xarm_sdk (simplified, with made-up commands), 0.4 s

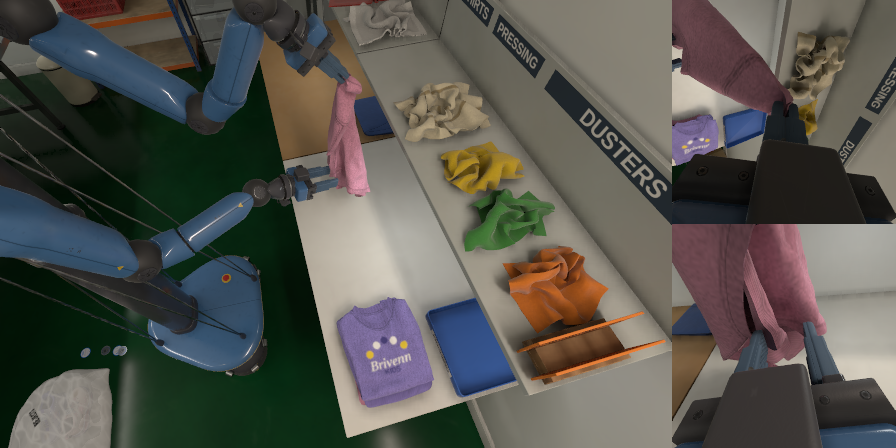R 636 38 249, 94 23 -24, 24 -97 0, 42. L 680 60 563, 67 1 -75, 75 4 66, 4. Base. Camera 547 -572 1002, 8 51 -86, 98 -21 -3
right.set_servo_cartesian([636.0, 37.7, 248.6, -179.9, -76.0, 14.0])
right.set_gripper_position(383)
left.set_servo_cartesian([680.0, 59.8, 562.8, 138.3, 1.2, 91.8])
left.set_gripper_position(33)
base.move(0.0, 0.0, 0.0)

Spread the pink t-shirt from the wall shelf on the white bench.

right.set_servo_cartesian([635.3, 37.6, 248.6, -179.8, -75.9, 13.8])
left.set_servo_cartesian([679.7, 59.6, 563.2, 138.2, 1.2, 91.8])
left.set_gripper_position(0)
base.move(-0.1, 0.0, 0.0)
